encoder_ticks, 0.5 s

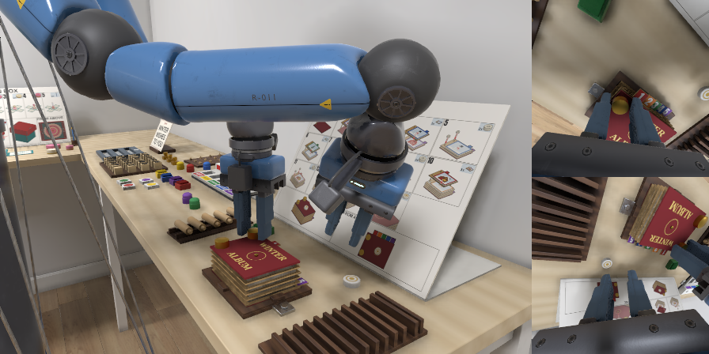R joints 12 36 55 28 -103 -73, 605 -226 114, -11 49 -86, -88 35 32, 24. L joints -41 27 68 0 -95 -76, 472 -121 68, 0 0 -100, 89 -46 0, 29. Torso joints 794. Base. Camera 532 -716 317, -6 96 -26, 100 6 -2
2189,2461,2670,2367,872,1217,24,1585,2353,2823,2047,969,1178,29,794,0,0,2048

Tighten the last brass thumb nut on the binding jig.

2189,2461,2669,2367,872,1217,24,1584,2354,2823,2046,968,1901,29,794,0,0,2048
